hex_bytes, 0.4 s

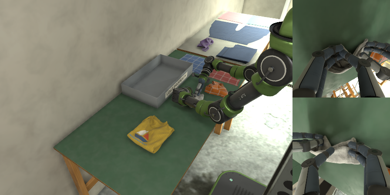R 307 971 1240, -35 88 -31, 37 43 82, 34, tips 0 -26 145, 12 25 146, -12 25 147. L 251 983 1172, 28 88 38, 52 -47 71, 0, tips 0 3 144, 12 -3 145, -12 0 145. Base. Camera 1004, -3 62 78, 100 4 0

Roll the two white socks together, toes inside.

7EE8378107937E77D6D688008AD7E18007737F18007697E98FA82E7C1800800800FFF800800800800800800800800800800800800
